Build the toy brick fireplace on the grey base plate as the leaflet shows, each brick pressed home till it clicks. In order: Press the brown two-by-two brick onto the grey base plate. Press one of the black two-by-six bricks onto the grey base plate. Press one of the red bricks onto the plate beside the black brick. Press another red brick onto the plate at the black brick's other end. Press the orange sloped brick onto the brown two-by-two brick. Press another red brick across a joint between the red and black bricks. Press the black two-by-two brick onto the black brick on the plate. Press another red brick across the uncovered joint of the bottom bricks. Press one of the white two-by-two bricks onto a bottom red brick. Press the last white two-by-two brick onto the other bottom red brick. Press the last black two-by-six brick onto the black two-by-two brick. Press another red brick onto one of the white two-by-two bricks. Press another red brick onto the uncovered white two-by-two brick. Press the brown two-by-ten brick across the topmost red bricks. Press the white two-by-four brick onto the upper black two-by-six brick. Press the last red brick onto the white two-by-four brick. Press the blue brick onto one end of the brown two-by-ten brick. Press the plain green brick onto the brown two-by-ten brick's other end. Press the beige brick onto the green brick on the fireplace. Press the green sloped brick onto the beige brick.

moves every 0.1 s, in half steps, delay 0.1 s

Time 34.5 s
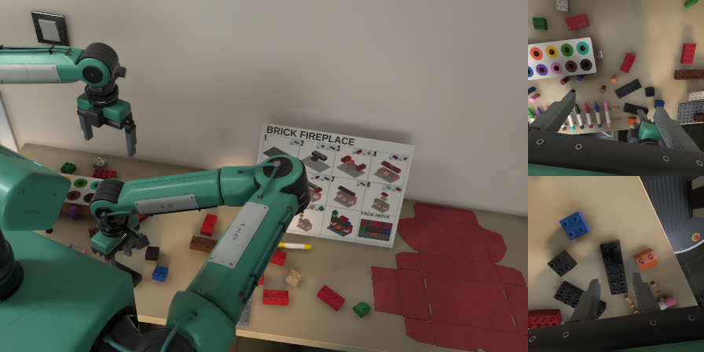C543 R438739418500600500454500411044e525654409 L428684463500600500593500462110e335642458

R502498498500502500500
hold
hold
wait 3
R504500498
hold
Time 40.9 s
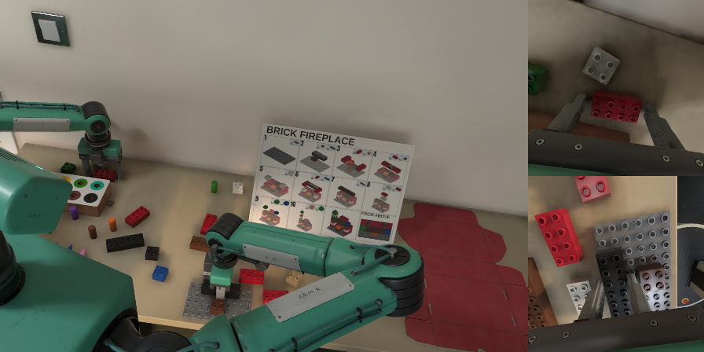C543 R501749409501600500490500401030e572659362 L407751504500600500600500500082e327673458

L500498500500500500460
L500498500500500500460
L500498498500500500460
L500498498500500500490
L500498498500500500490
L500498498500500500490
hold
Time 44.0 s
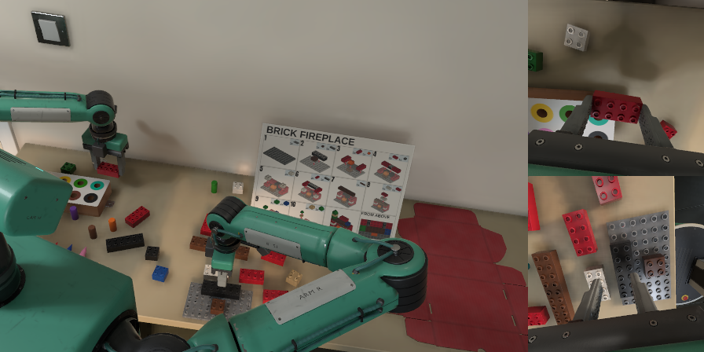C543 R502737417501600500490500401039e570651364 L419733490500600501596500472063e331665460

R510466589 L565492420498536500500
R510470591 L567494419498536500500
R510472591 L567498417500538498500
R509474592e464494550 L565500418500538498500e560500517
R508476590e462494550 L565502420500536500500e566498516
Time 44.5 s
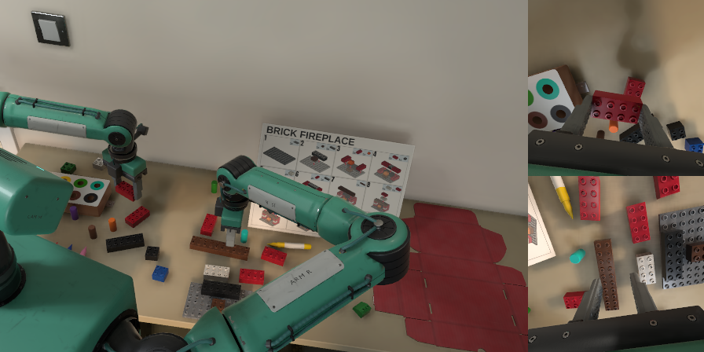C543 R506729441501600499489499401039e563650376 L436732468500600501580500441063e344665464

R510478583e462498548 L565502420500538500500e572502515
R509482573500500500500 L565502422500538500500e575504511
R505484554 L563502420500536498500e579506507
R503486532 L565504418500536498500e581508507
R501490512 L565504420498536500500e585508502
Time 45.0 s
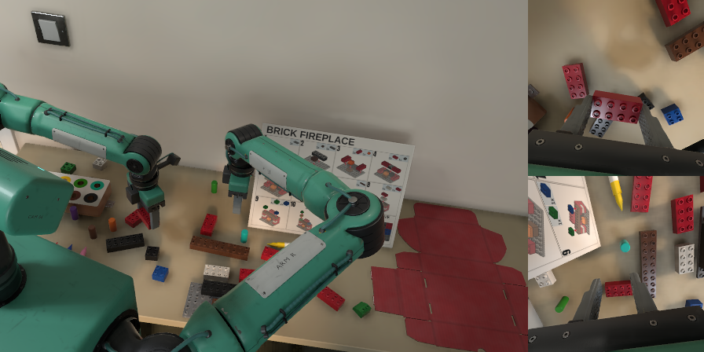C543 R508724461501600498489498401039e555650385 L453734446500600501555500417063e365666466

R500494504 L565504420500538500500
L565510418500538500500
L565504422500536498500
L563506422500536498500
L561508422500538500500
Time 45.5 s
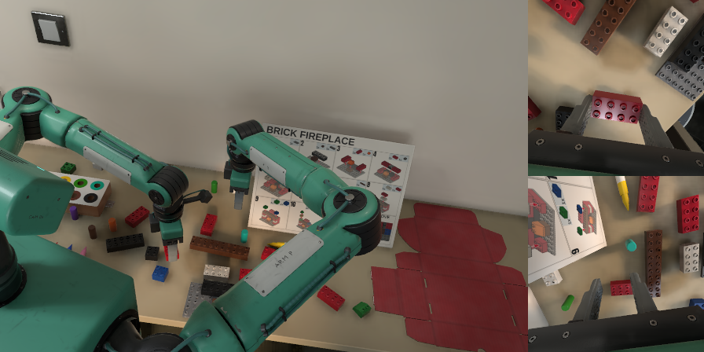C543 R508724462501600499490499401039e555649385 L471735425500600500524500403063e389668463

L559510424500538500500e586508476
R498498498 L554510433500536498500e576504475
L538512452500528498500e554508479
L521514470500520500500
L507508487500510500500
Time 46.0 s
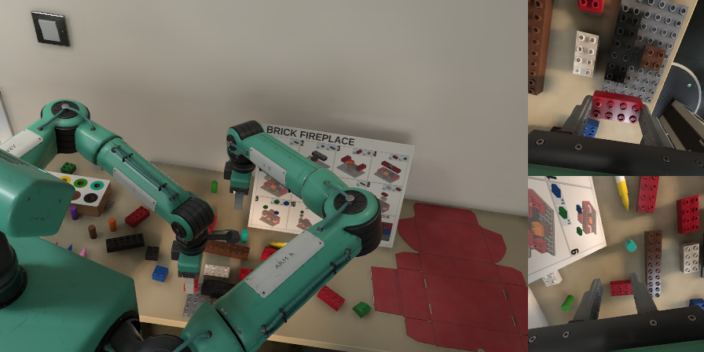C543 R508723462501600499490499401039e555649385 L484739408500600500493500400063e407670457

L500504496
hold
L498498498
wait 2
L496498500
R496496498
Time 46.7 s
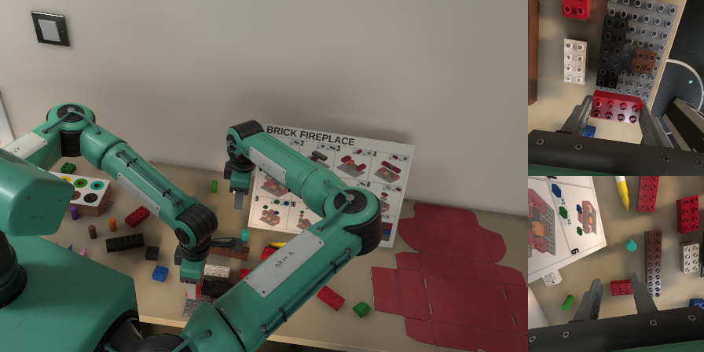C543 R508723462501600499490499401039e555649385 L485740407500600500490500401063e408670457

hold
hold
hold
L494520501
L492540503502500500500e502514498
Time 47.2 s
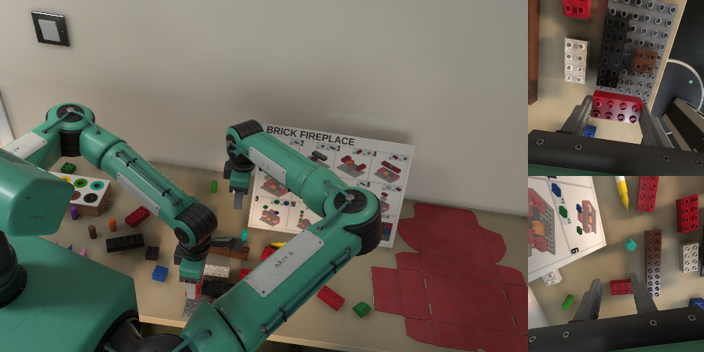C543 R508723462501600499490499401039e555649385 L485740407500600500490500401063e407670457

L496538502e502514498
L500526500
L500518498500500500500
L498512498
L498506498
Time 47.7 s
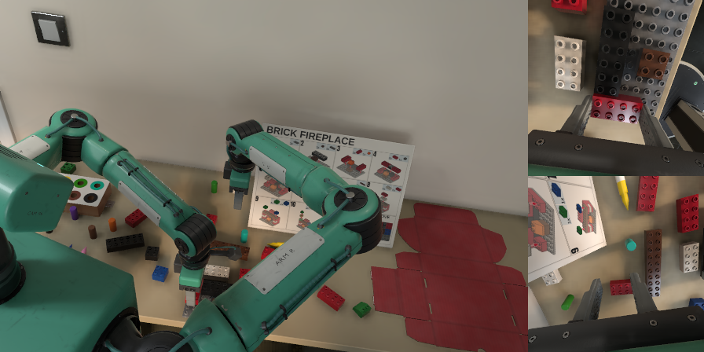C543 R508723462501600499490499401039e555648385 L485749407500600501490501401063e408674457

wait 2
L496510498
L494520499500500502500
L492526501
L492530501
hold
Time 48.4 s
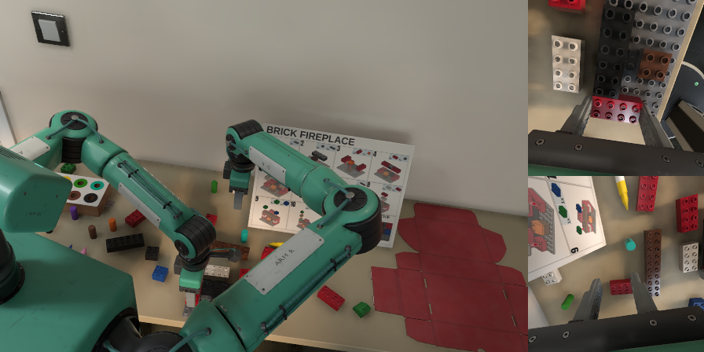C543 R508723462501600499490499401039e555648385 L485750407500600501490501401063e408675457

hold
R490512501500502500537 L494514499
R478524502500504500500 L498502498500500500500
R458532502500506500500 L498500498
R438534502502508502500 L498500498500500500510
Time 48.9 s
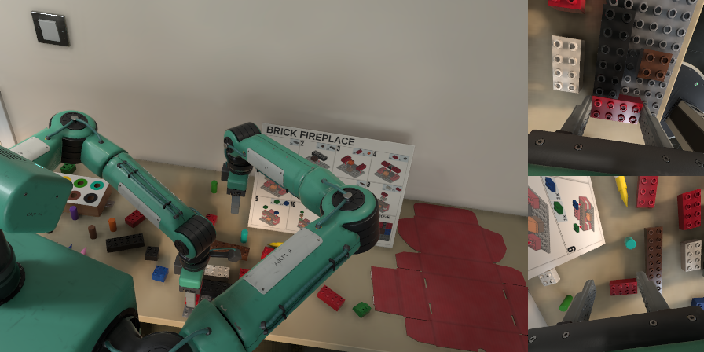C543 R505727462501600499487499401076e553650388 L485750407500600501490501401063e408675457

R430538500502508502500 L498500498500500500508
R434538500500508500500 L498496498
R450534501500506500500 L498480498
R468528499 L496462498
R486516497502502502500 L488452497
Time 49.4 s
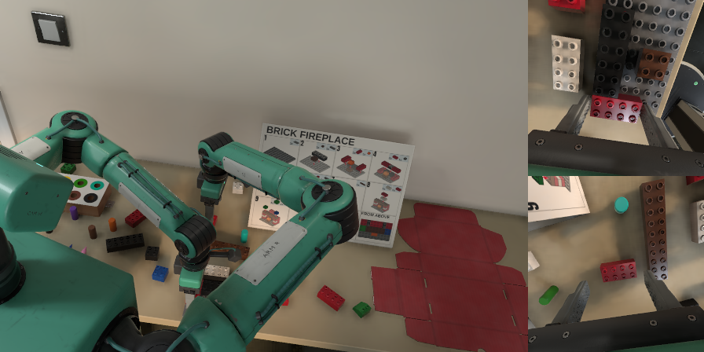C543 R490737463500600499481499402076e546655396 L484747407500600501490501401071e408673457

R496502498 L475448494
L455450488
L434454482e457468518
L420458479
L414462478
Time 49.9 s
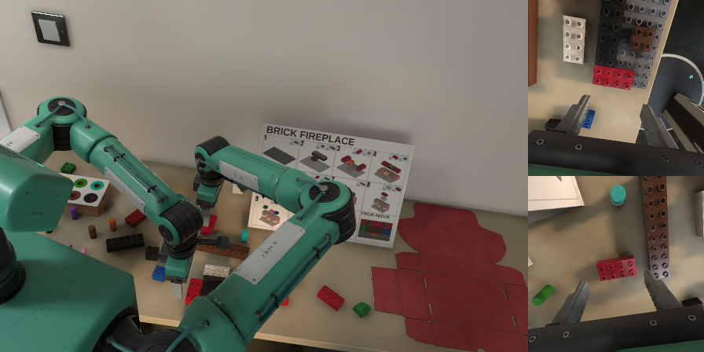C543 R489738463500600500481500402076e546655395 L473735405500600501490501401071e398665461

L410466478500500502500
L410468478
L416472478
L426474481
L446478485500500502500
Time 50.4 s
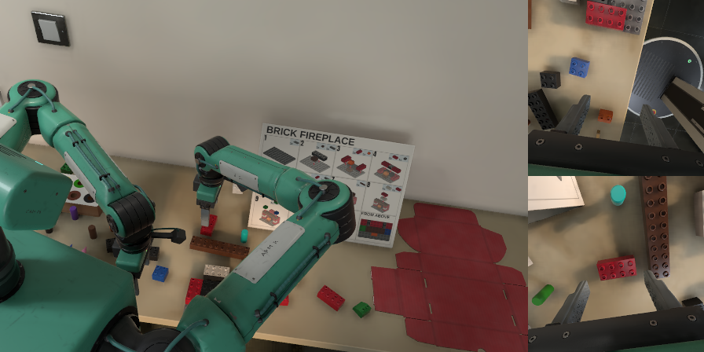C543 R489738463500600500481500402076e546655395 L450726400500600501490501401071e384660464

L467484489
L486492495
L496496498
hold
hold
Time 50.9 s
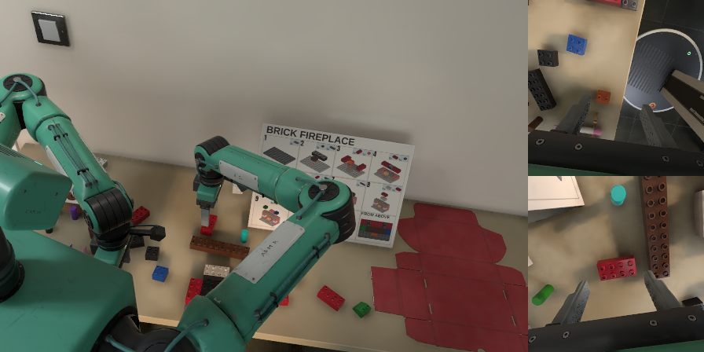C543 R489738463500600500481500402076e546655395 L444723398499600501490501401071e381658465

hold
hold
L500500498
hold
L500500498
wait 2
R500520496500500498500
R500540496
R500548496 L500500498
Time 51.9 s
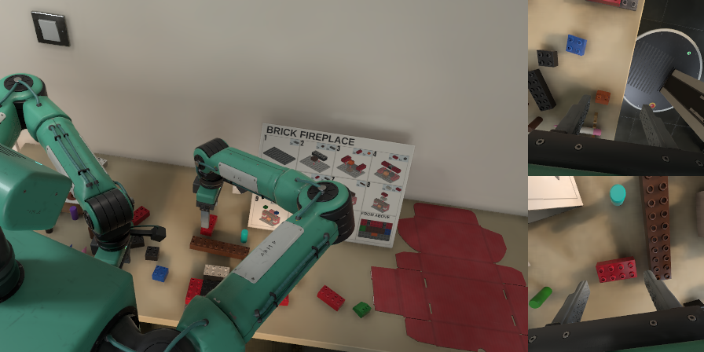C543 R489743463501600500481500402076e546658396 L444724398499600501490501401071e381659465

R500544498
R498534496
R498522498
hold
hold
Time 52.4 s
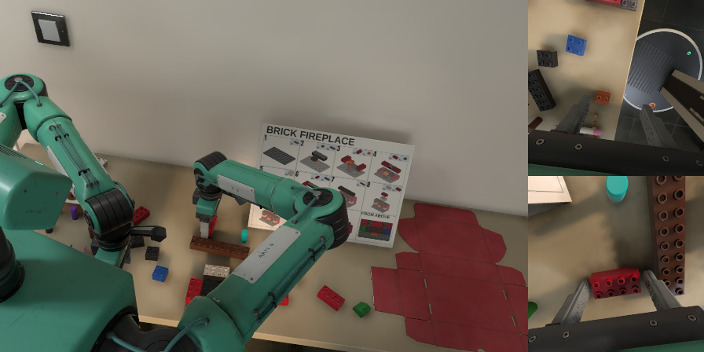C543 R489751462501600500481500402076e545662397 L444724398499600501490501401071e382659465

R500498498500500500460
R500498498500500500460
R500498498500500500460
R500498498500500500490
R498498498500500500490
R498498498500500500490
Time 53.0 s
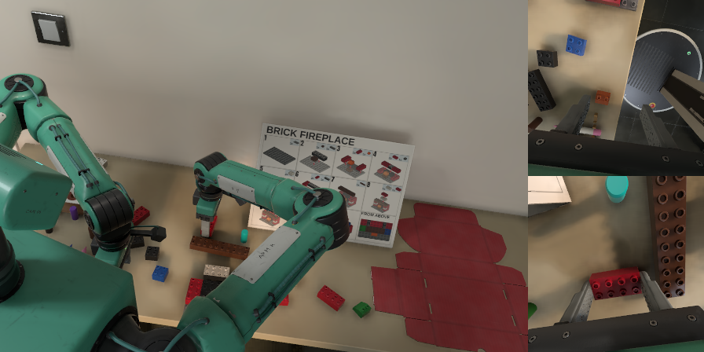C543 R489751462500600500481500402062e545662397 L444724398499600501490501401071e382659465

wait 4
R500474500 L477516512500504500480e464506505
R500450498e502470496 L456536524498506498500e432520506
R503436488 L446546529498508496500
R508436475500498498500 L448550529500508498500
R522448454 L469548517500504500500
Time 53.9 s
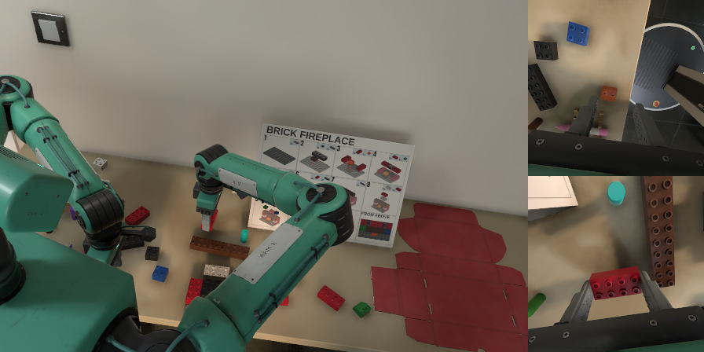C543 R489743462500600500481500402062e546657395 L437730403500600500486500401051e370662466

R532462435500496500500 L490542505
R541478420 L502522498
R542486414498496500500 L502506496
R540492412498496500500
R540496412498496500500e550492431
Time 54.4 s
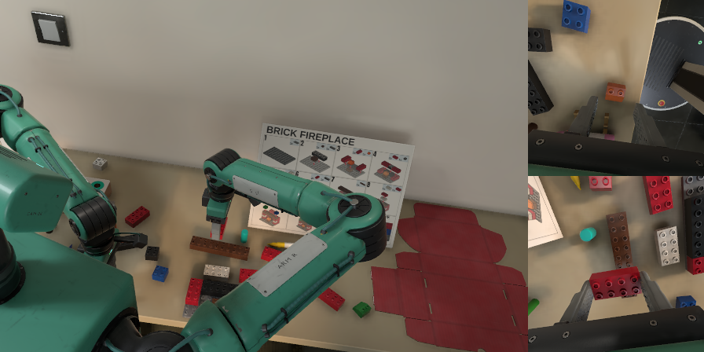C543 R499734442501600500484500401062e562650377 L433739405500600500484500401051e365668466

R542502412498496500500e546494429
R542506412500496498500
R540508412500496498500
R540510414498496500500
R539514418498496500500
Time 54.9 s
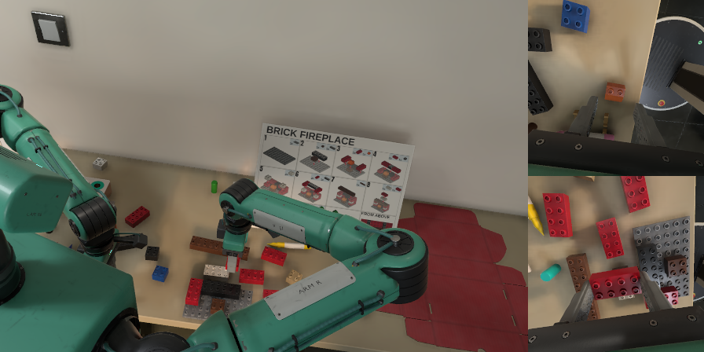C543 R508735421501600500487500401062e572650361 L433739405500600500484500401051e365668466

R533518427
R523522448500498498500
R513524467e510510475
R505516486e503502494
R500504496
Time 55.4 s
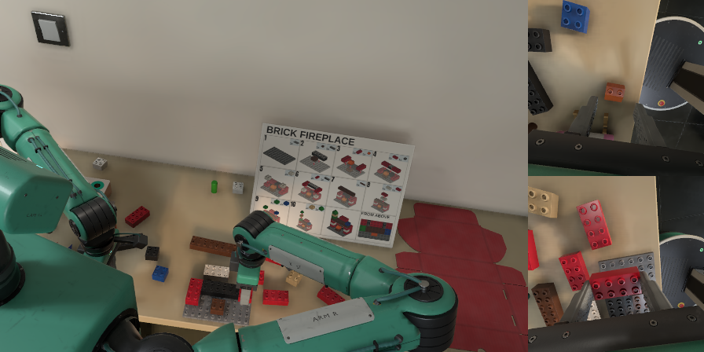C543 R516741404501600500490500401062e578654344 L433739405500600500484500401051e365668466

hold
R498498498500498500500
hold
hold
R500514500500500502500 L496520500
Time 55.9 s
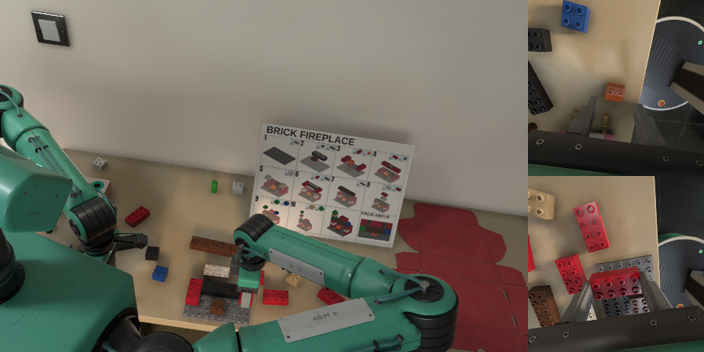C543 R516741403501600500491500400062e578654344 L433739405500600500484500401051e365668466

R500528500 L496540502
R500530500500500502500 L496548502
R496524498 L496544500
R496516498 L498534498
R498510500 L500520498
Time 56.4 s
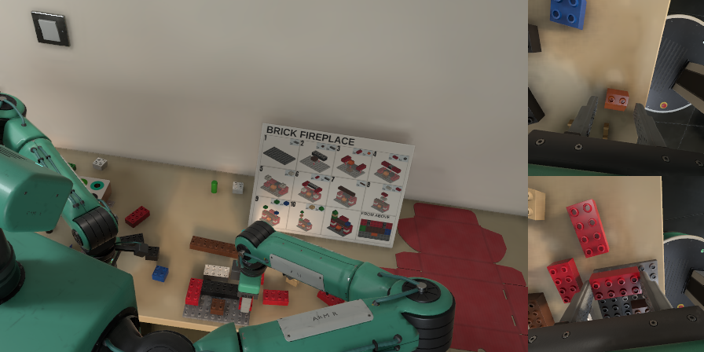C543 R516748403499600500491500400062e578658345 L433749406500600500484500401051e364676466

R498506498 L498510498
R498502498
hold
L498498498500502500460
L498498500500502500460
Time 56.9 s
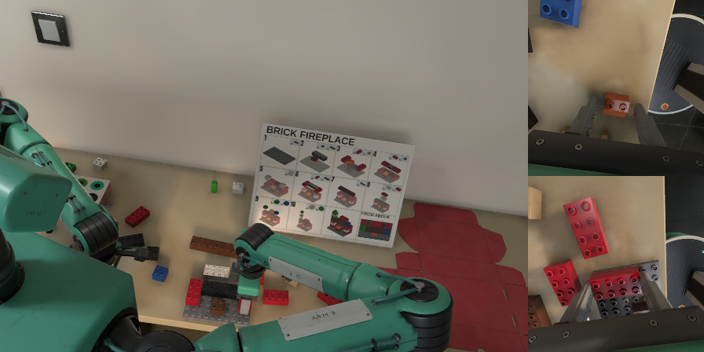C543 R516749404499600500491500400062e578658345 L433751406500600500484500401050e364677466

L500498500500500500460
hold
hold
hold
R500510498
R500516496498502500500
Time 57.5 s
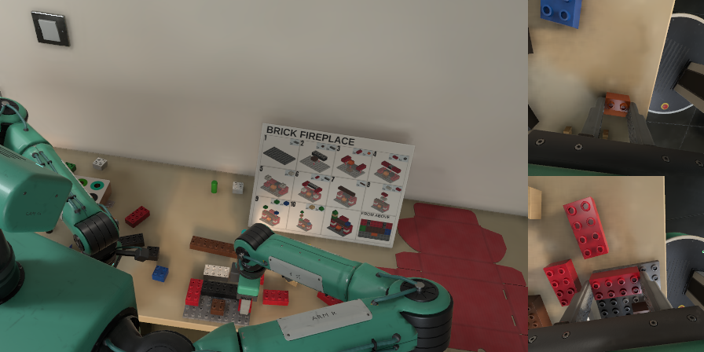C543 R516749404499600500491500400062e578658345 L433751406500600500484500401030e364677466

R499524494 L498500498
R501528494
R501524494
hold
hold
R500512496500500500500 L502484500
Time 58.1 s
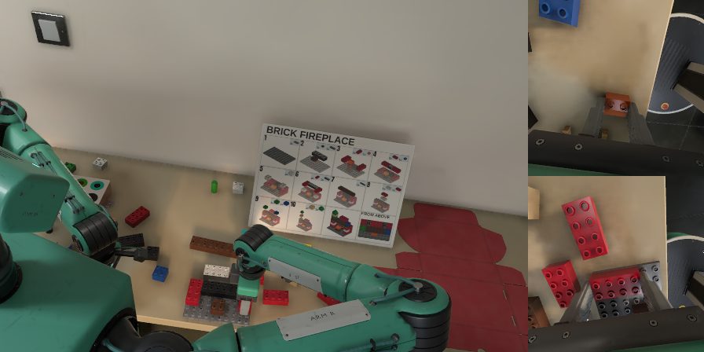C543 R516750404500600500491500400062e578659345 L433751406500600500484500401030e364677466

R500502498 L502468500
R498498498 L506456499500496500500
R498498498500500500510 L512452497500490500500
R498498498500500500508 L526454496500480500500e528468501
R500496498e498492504 L540460494500472500500e542476502
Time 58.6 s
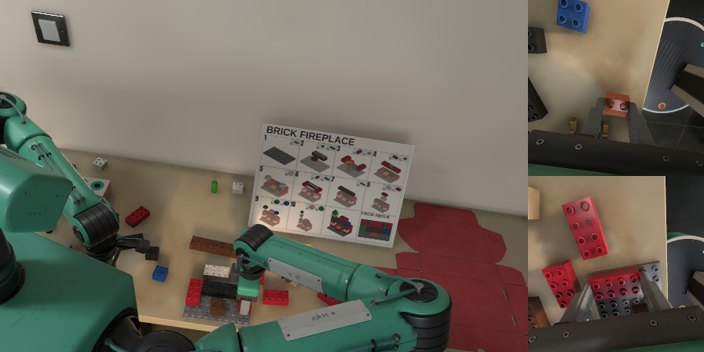C543 R516750404500600500491500400068e578659345 L435743406500600500487500401030e365672466

R500478500 L550468493500466500500
R498462502 L552478493500462498500
R501452508500502500500 L552484493500460498500
R508450519500504500500 L552488493500462500500
R520460538500508500500 L554492493500462500500
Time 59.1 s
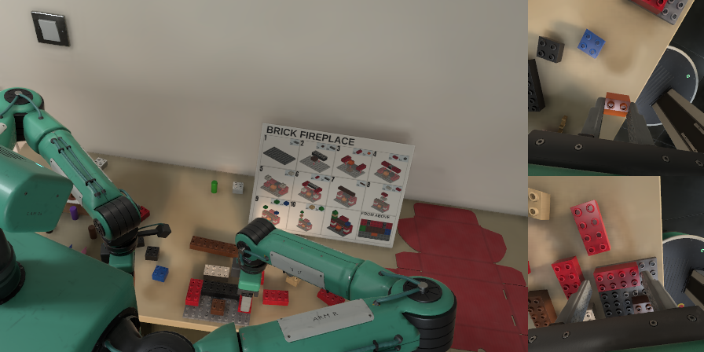C543 R517742405499600500490500401070e578654344 L449735404500600500523500403030e381669465

R529474556500510498470 L554494495500462500500
R535486569500512498500e489488533 L552496495500462498500
R537492575500514500500e486492540 L552498495500460498500
R537496577502516500500e486498540 L552500493500460500500
R537500575502516500500e484504544 L553500491500462500500
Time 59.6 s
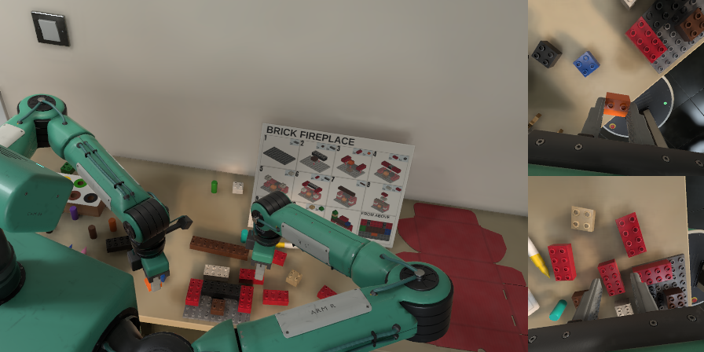C543 R526737422500600499479499402040e576652351 L464734402500600500556500417030e394671462

R535504573502514500500 L553500491500462498500
R530506563500512498500 L554500495500462498500e545500484
R522506544500510498500 L552502495500462500500
R513502527502506500500 L552502493502462500500
R505500512 L553502491502462498500
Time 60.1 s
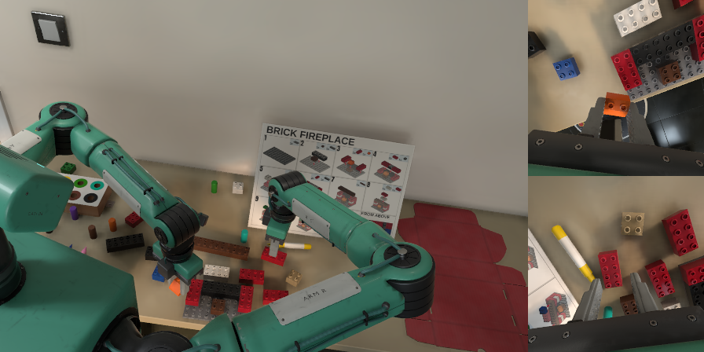C543 R535739438500600499468499405040e573653359 L479735400499600500582500443030e407671457

L554502493500462498500
L552506495500460500500
L550508493500462500500
L548510494500464498500
R498498498 L544512494500468498500
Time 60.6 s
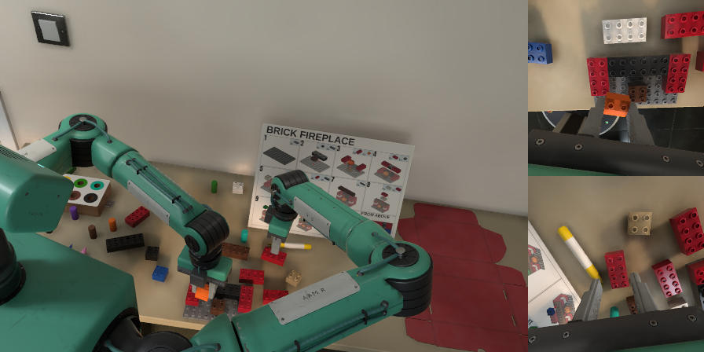C543 R535739439500600500467500405040e573654360 L494737398499600500597501475030e418675451

L532518495500476500500
L518520496500486500500
L506512499
hold
hold
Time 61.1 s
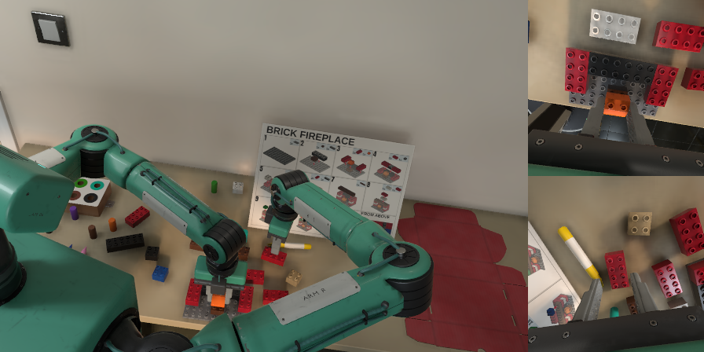C543 R535739439500600500467500405040e573654360 L500741398500600500600500491030e422677449

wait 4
L496496500
hold
hold
L498500498
R498502498
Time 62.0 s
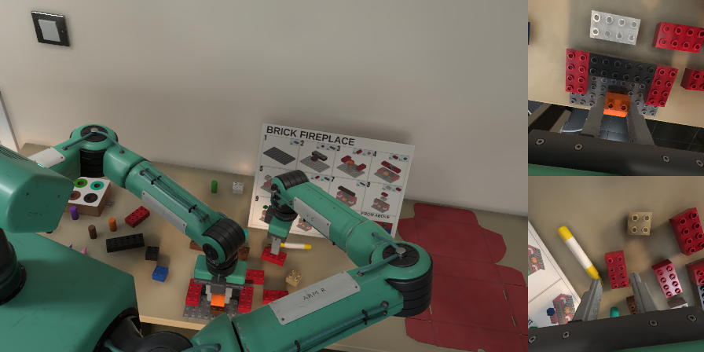C543 R535739439500600500467500405040e573654360 L500740398500600500600500491030e421677449

R496518498 L498508496
R494536497500500498500 L497516494
R494546497 L500518496e506506495
R496544498 L500512498
R496532498 L498506498
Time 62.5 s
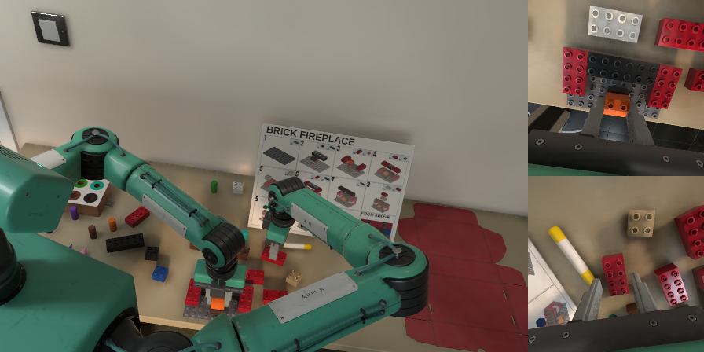C543 R535746439500600500467500406040e572657361 L500743397500600500600500491030e422678448

R496522498
hold
hold
R498498498500500500460
hold
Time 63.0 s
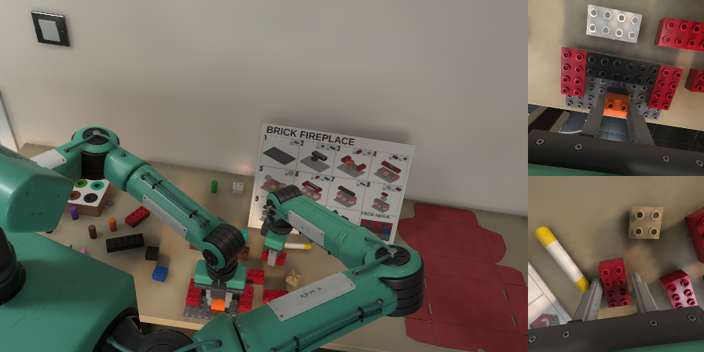C543 R535751439500600500467500405040e572659363 L500744397500600500600500491030e422678448

hold
hold
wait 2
L496508498
L496514498
L494518501500500502500
